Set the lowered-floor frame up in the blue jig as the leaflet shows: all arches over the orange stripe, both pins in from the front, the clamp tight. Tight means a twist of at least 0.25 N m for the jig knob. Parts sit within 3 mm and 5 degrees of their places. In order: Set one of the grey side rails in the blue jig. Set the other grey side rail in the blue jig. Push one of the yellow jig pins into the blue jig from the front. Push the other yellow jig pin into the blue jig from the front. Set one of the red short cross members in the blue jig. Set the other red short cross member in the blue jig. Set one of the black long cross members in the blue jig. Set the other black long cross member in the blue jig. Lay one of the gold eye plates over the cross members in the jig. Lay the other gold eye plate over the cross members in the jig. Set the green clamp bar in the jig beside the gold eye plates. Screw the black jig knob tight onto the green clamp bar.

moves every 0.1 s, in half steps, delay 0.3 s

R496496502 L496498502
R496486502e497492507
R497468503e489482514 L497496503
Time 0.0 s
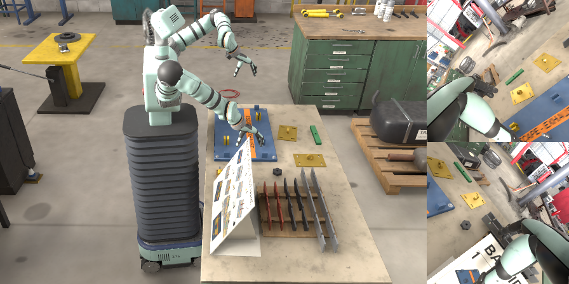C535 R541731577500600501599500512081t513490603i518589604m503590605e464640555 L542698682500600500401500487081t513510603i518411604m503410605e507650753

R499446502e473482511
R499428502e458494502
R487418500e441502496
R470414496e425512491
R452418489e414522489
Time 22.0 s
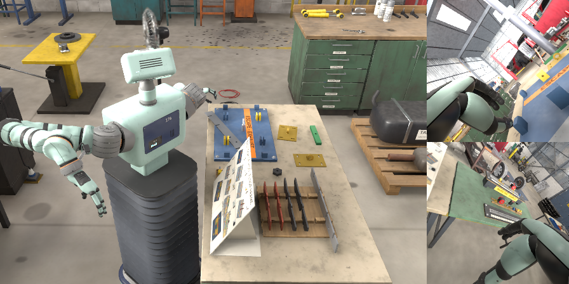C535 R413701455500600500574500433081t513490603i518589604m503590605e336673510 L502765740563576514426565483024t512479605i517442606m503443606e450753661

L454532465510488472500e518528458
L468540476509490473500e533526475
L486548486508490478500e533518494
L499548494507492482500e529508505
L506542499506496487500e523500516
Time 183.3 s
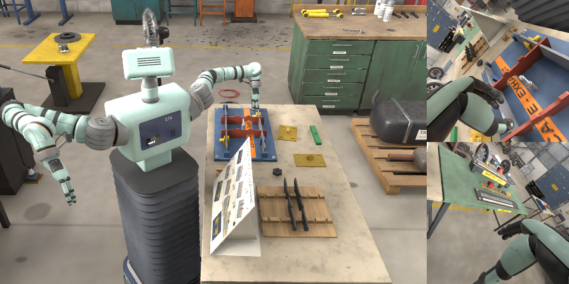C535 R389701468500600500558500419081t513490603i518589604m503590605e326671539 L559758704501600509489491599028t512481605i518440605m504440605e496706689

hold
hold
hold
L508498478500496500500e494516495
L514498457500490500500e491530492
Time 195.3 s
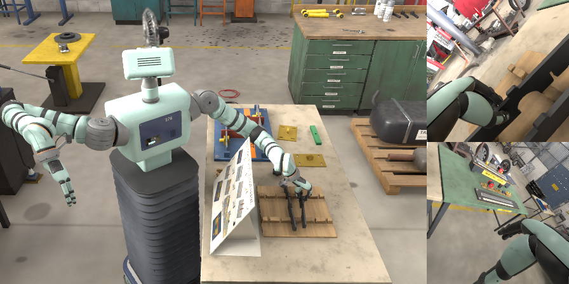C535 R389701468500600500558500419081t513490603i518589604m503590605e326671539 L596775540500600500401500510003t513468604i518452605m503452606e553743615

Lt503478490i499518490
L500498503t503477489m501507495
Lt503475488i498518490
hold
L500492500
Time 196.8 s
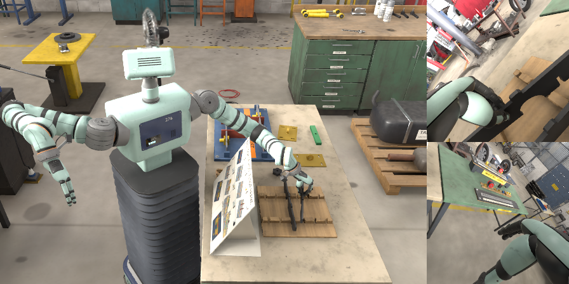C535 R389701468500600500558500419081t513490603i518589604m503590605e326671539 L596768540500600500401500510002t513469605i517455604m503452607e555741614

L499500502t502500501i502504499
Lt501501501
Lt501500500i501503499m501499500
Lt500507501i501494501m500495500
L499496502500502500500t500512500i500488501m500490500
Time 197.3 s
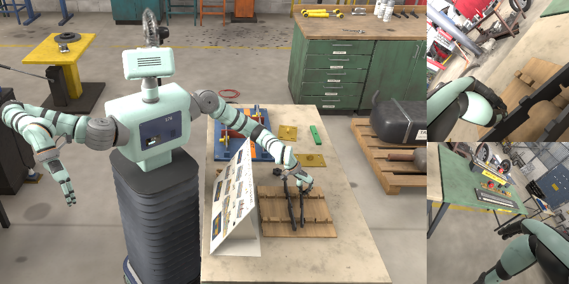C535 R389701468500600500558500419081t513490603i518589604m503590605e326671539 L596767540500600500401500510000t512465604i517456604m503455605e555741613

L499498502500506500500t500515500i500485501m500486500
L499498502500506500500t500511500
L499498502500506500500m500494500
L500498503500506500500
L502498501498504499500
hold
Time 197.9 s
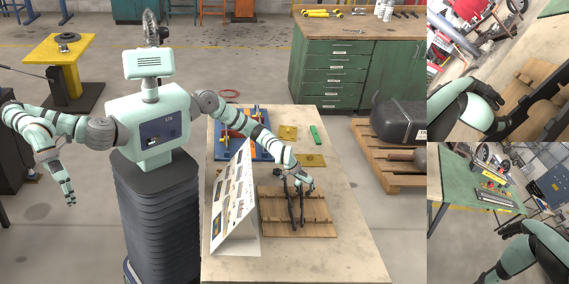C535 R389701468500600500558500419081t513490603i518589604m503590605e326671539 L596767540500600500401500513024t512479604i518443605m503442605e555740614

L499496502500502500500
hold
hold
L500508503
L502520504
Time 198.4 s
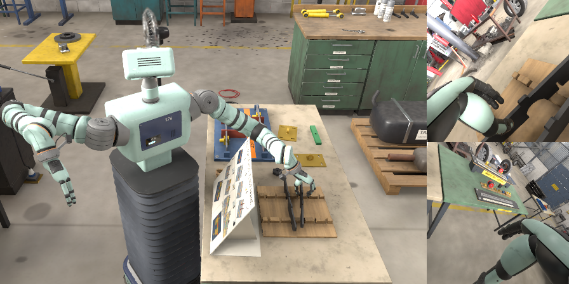C535 R389701468500600500558500419081t513490603i518589604m503590605e326671539 L596767540500600500401500517028t512481604i518441605m503440605e555740615

L500526503
L502526501
L500524503
L499518502
L499508502
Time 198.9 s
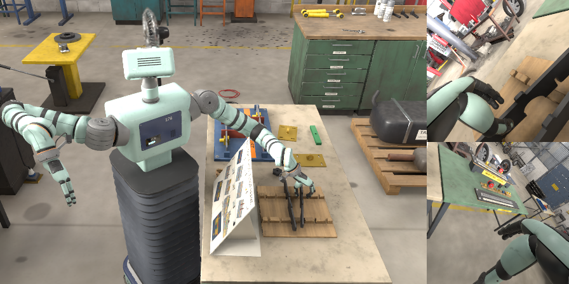C535 R389701468500600500558500419081t513490603i518589604m503590605e326671539 L596771540500600500401500517028t512481604i518441605m503440605e554741616

hold
hold
hold
Lt500486500i500509500m500511500
Lt501483499i500510500m500512500
Lt501485499i500511499m500512499
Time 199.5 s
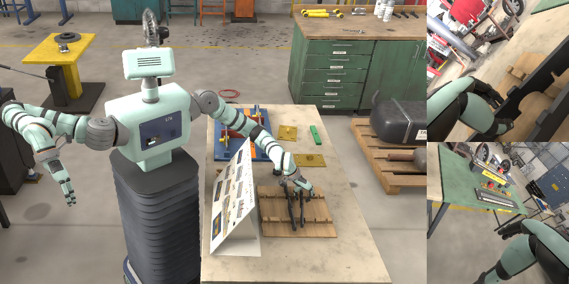C535 R389701468500600500558500419081t513490603i518589604m503590605e326671539 L596775541500600500401500517028t512481604i518441605m503440605e553742616

Li500511498m500508498
Lt501493498i500509498m500507498
Lt501490497i499513496m501510497
Lt501485495i498515494m501512495
Lt502481492i498517492m501513493
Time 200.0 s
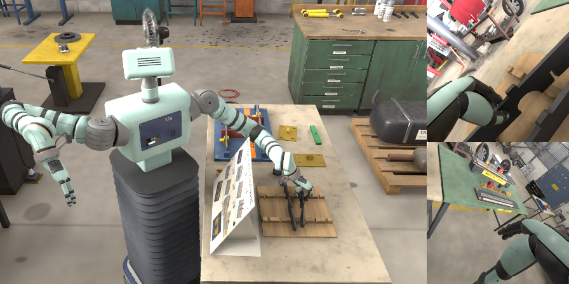C535 R389701468500600500558500419081t513490603i518589604m503590605e326671539 L596775541500600500401500517003t513467604i518452605m503452605e553742616

Lt502476490i499517491m500512492
Lt503473488m501510492
Lt503470486i499514492m501509493
hold
hold
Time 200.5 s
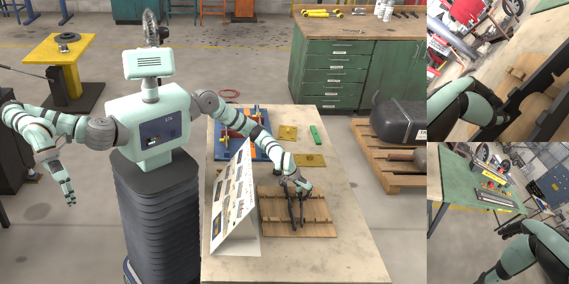C535 R389701468500600500558500419081t513490603i518589604m503590605e326671539 L596775540500600500401500517000t513470605i517458604m503457604e553742616

L500494500
L500490500
L500488500
L499484502
L497484503
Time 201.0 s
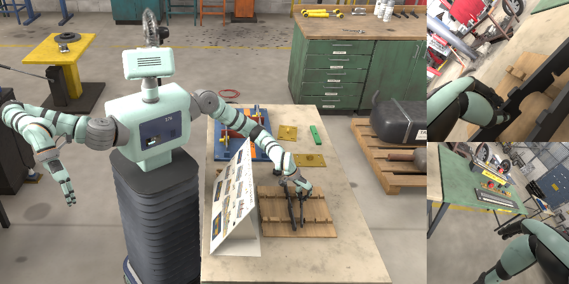C535 R389701468500600500558500419081t513490603i518589604m503590605e326671539 L596775541500600500401500517000t513469605i518457604m503457603e553742616

L497484503
hold
L497488500
hold
hold
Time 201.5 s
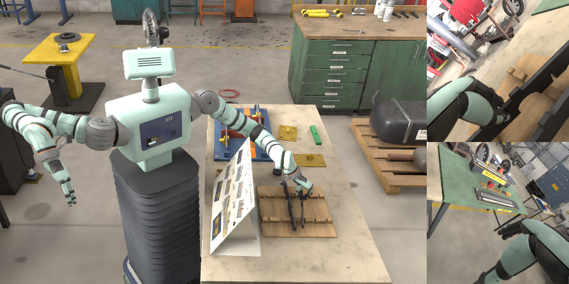C535 R389701468500600500558500419081t513490603i518589604m503590605e326671539 L596774541500600500401500517000t513469605i518457604m503457603e554742616

L499484502
L499474502
L499468502
L499464502
L499466502
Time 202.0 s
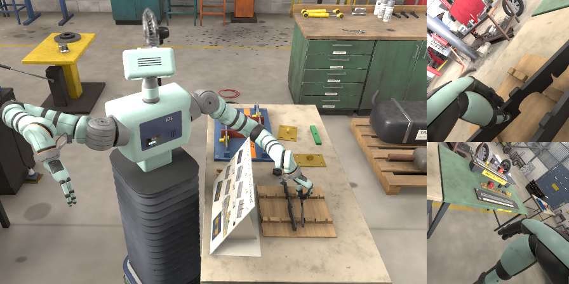C535 R389701468500600500558500419081t513490603i518589604m503590605e326671539 L596772540500600500401500517000t513469605i518457604m503457603e554742616

L499472502
L499482502
hold
hold
L497480503
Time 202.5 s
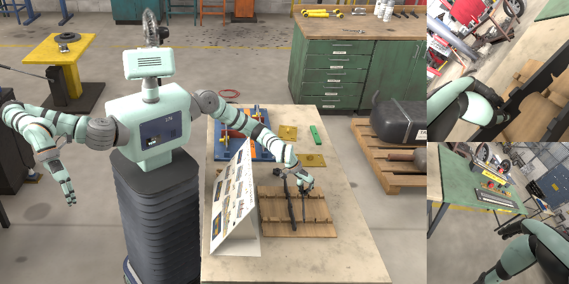C535 R389701468500600500558500419081t513490603i518589604m503590605e326671539 L596765540500600500401500517000t513469605i518457604m503457603e555740615

L497468503
L498458506500498500500
L497452513
L496454533499492502500
L497460554499486502500e505484535
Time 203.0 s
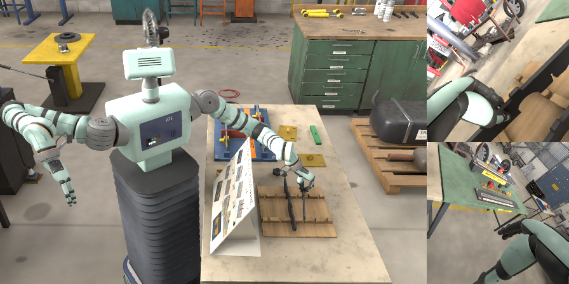C535 R389701468500600500558500419081t513490603i518589604m503590605e326671539 L596763541500600500401500517000t513469605i518457604m503457603e556739615

L499468574502482501500
L498478588502478501500
L498486598500474503500
L497490606500472503500
L497494608500474503500
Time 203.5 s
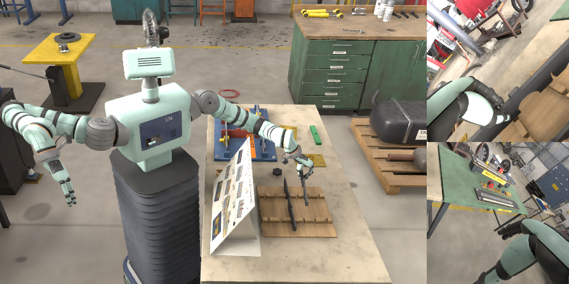C535 R389701468500600500558500419081t513490603i518589604m503590605e326671539 L596753549499600499400499510000t513469605i518457604m503457603e557735622

L497494608502474501500e470488579
L496494607502472501500
L496494607500472503500
L497494608502472501500
L497494608502472501500e451500561
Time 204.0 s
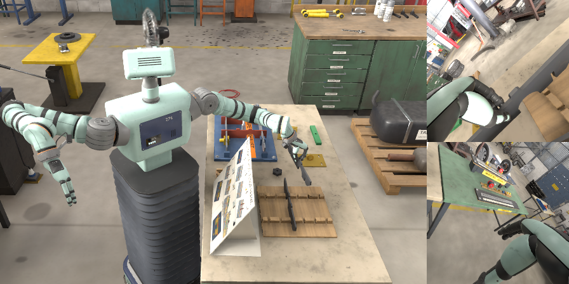C535 R389701468500600500558500419081t513490603i518589604m503590605e326671539 L596751577498600498401498486000t513469605i518457604m503456603e551732644

L497496608502472501500
L496496607502472501500
L493494607500472500500
L487494608500472500500e443508539
L480494607502472501500
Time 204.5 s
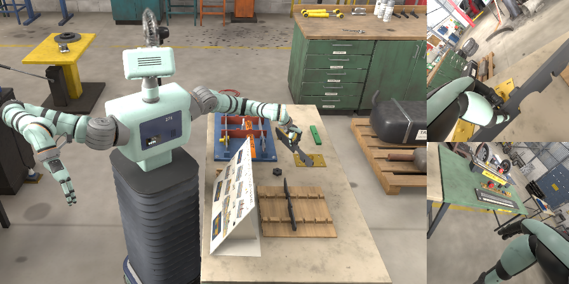C535 R389701468500600500558500419081t513490603i518589604m503590605e326671539 L595751609497600496409496459000t513469605i518457604m503457603e538732661

L477496605500472503500
L471496603500474503500
L464494602500474500500e437508524
L458494600500474500500
L454494599502474501500
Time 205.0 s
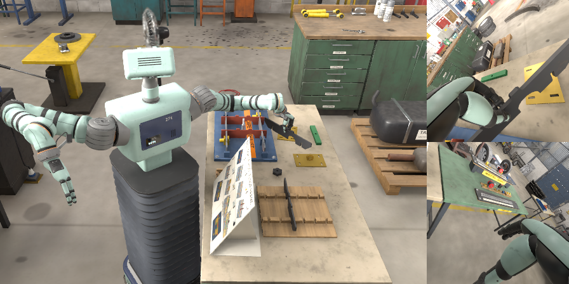C535 R389701468500600500558500419081t513490603i518589604m503590605e326671539 L592751636497600495421495439000t513469605i518457604m503457603e522733672

L451494596502474501500
L449494595500476500500e436506510
L449494595500476500500e439510505
L449496592499476502500
L449496592499476502500
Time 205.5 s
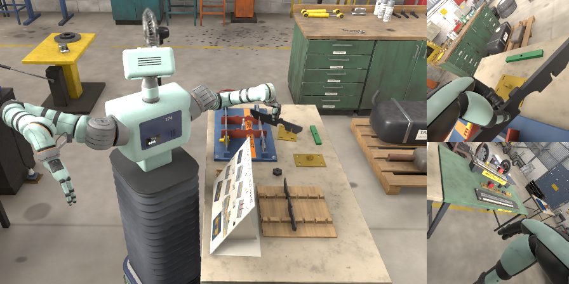C535 R389701468500600500558500419081t513490603i518589604m503590605e326671539 L581751666498600493440493420000t513469605i518457604m503457603e504734678

L450494593502476501500
L451492592502476501500e462500500
L450492591500476500500
L450494591500476500500
L450494591500476500500
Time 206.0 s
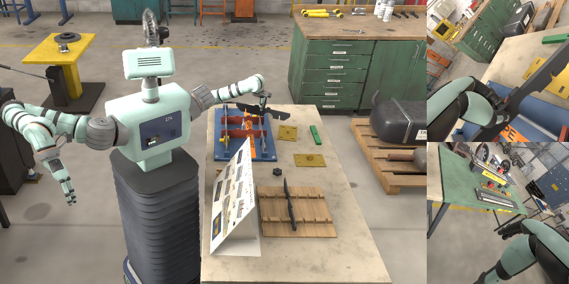C535 R389701468500600500558500419081t513490603i518589604m503590605e326671539 L567752692500600491459491409000t513469605i518457604m503457603e489735680

L449494592500476500500
L450498591500476500500
L455502582502478501500
L462506569503480500500e497498500
L471516551503486500500
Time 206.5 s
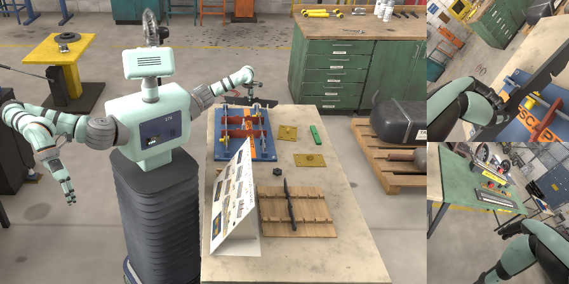C535 R389701468500600500558500419081t513490603i518589604m503590605e326671539 L553752719502599489481489402000t513469605i518457604m503457603e481733680

L482528532500492500500
L492530514500496500500
L497524500503498500500
L500510497
hold
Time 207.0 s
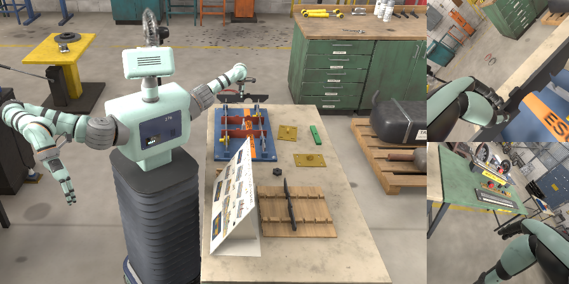C535 R389701468500600500558500419081t513490603i518589604m503590605e326671539 L544757736504599489496489401000t513469605i518456604m503457603e480732680

hold
hold
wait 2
L501492493
hold
L499492494
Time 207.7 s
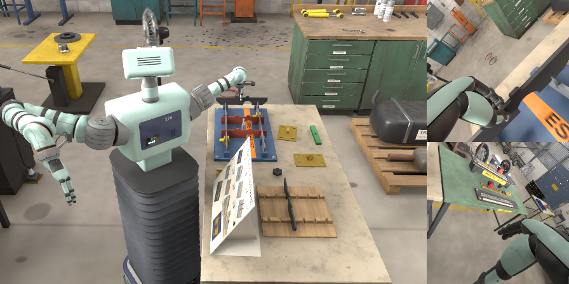C535 R389701468500600500558500419081t513490603i518589604m503590605e326671539 L543761737504599490497490401000t513469605i518456604m503457603e480734679

hold
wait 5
L503498497498502499500
L503506497496504499500
L501506498
L501502498498502499500
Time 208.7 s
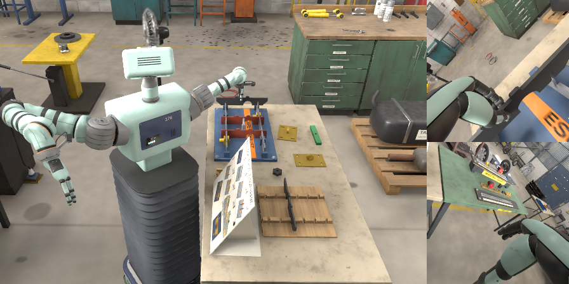C535 R389701468500600500558500419081t513490603i518589604m503590605e326671539 L544761736504599490497490401000t513469605i518456604m503457603e480734679

L500504497
L498510496
L500520497
L500528497
L500530497
